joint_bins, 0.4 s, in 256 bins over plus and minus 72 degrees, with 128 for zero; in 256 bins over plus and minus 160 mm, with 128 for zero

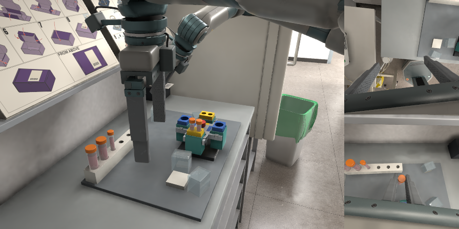R joints 110 37 -110 104 -111 79 -85, 729 -249 1134, 50 -22 -83, -41 -91 -1, 20. L joints 122 33 -112 90 -63 87 -129, 635 204 1231, 0 0 -100, 0 -100 0, 128. Torso joints 786. Base. Camera 523 620 1484, 15 -88 -45, -99 -16 -2

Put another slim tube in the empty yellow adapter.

136 136 127 155 133 145 156 33 128 128 128 128 128 128 128 255 130 128 128 128
